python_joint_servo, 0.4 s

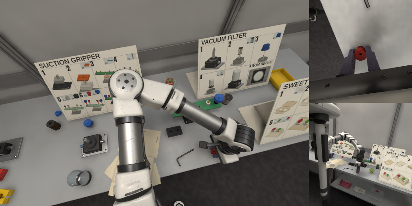R joints -3 102 100 132 87 75 -38, 411 -312 20, 0 0 -100, 100 1 0, 24. Torso joints 606. Base. Camera 354 -57 655, 49 -7 -87, -21 -98 -4
arm.servo_j([-0.053, 1.788, 1.740, 2.303, 1.519, 1.307, -0.664])
arm.gripper.move(0.024)
torso.move(0.606)
base.move(0.000, 0.000, 0.000)

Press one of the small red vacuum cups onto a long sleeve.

arm.servo_j([-0.053, 1.789, 1.738, 2.304, 1.516, 1.308, -0.664])
arm.gripper.move(0.000)
